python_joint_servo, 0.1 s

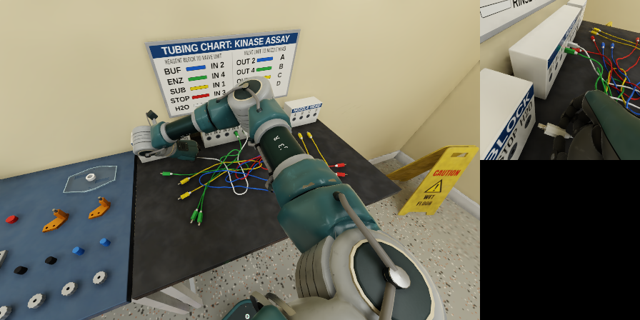R joints 95 29 -117 81 -112 95 -3, 638 -228 33, 44 -11 -89, -38 -92 -7, 2, tips 17 35 106, 19 57 107, 7 46 61, -10 44 55, -22 43 50. Torso joints 661. Base. Head -41 46. Camera 116 -56 533, 52 -45 -72, -65 -76 0
arm.servo_j([1.664, 0.501, -2.036, 1.409, -1.963, 1.652, -0.060])
arm.gripper.move(0.002)
arm.move_thumb(0.017, 0.035, 0.106)
arm.move_index(0.019, 0.057, 0.107)
arm.move_middle(0.007, 0.046, 0.061)
arm.move_ring(-0.010, 0.044, 0.055)
arm.move_little(-0.022, 0.043, 0.050)
torso.move(0.661)
base.move(0.000, 0.000, 0.000)
head.move(-0.707, 0.804)

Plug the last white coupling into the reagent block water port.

arm.servo_j([1.662, 0.498, -2.036, 1.397, -1.967, 1.645, -0.068])
arm.gripper.move(0.000)
arm.move_thumb(0.019, 0.043, 0.102)
arm.move_index(0.020, 0.050, 0.103)
arm.move_middle(0.007, 0.046, 0.063)
arm.move_little(-0.022, 0.042, 0.051)
